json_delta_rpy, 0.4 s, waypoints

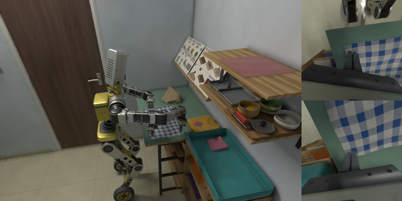R 545 -134 818, 4 0 -100, 1 100 0, 2. L 298 -141 818, 0 0 -100, 35 94 0, 3. Base. Camera 147 -1209 1826, 12 84 -53, 98 -17 -5

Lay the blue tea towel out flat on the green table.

{"right": {"position": {"x": -1.2, "y": -0.5, "z": -26.1}, "rotation": {"roll": -0.1, "pitch": -0.1, "yaw": 0.0}, "grip": 0.05}, "left": {"position": {"x": 1.7, "y": -1.4, "z": -26.1}, "rotation": {"roll": -0.1, "pitch": -0.1, "yaw": 0.0}, "grip": 0.06}, "base": {"forward": -0.1, "left": 0.0, "turn_left": 0.0}}
